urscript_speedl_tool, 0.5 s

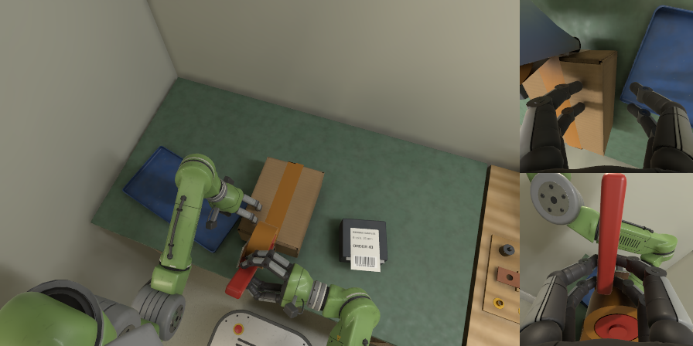R -81 808 144, -93 0 36, 26 -69 67, 15, tips 19 -14 146, 18 17 146, -18 13 145, -18 -18 146. L -111 933 326, 31 95 -1, -89 29 36, 67, tips 19 41 147, 18 -42 146, -18 -42 147, -18 42 147. Base. Camera 1901, -6 90 43, 100 6 0

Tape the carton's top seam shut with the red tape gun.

speedl(in_tool([0.069, 0.068, 0.005, 0.01, 0.00, 0.43]), a=5) # right
rq_move(254) # right
set_thumb([0.000, 0.000, 0.000]) # right
set_index([-0.002, 0.001, 0.000]) # right
set_middle([-0.002, -0.003, -0.002]) # right
set_ring([-0.002, 0.000, 0.001]) # right
speedl(in_tool([-0.009, -0.007, -0.029, -0.01, 0.00, -0.01]), a=5) # left
rq_move(176) # left
set_thumb([0.000, -0.036, 0.000]) # left
set_index([0.000, 0.007, -0.002]) # left
set_middle([0.000, 0.035, 0.000]) # left
set_ring([0.000, -0.034, 0.000]) # left
set_base([0.000, 0.000, 0.000])
